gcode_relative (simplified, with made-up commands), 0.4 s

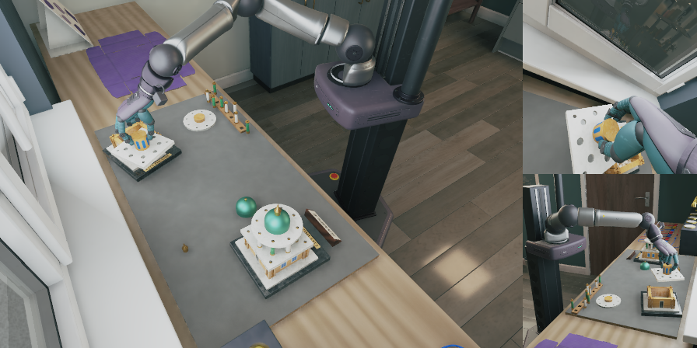R 729 90 158, 0 0 -100, 100 -2 0, 32, tips 15 23 124, 24 70 125, 6 70 125, -10 43 56, -22 42 51. Base. Camera 603 901 798, -18 -66 -73, -96 27 -1

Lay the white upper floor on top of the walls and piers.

G91 G1 X19.6 Y-77.7 Z-1.7 A0.1 B0.1 C-8.3 S17.9
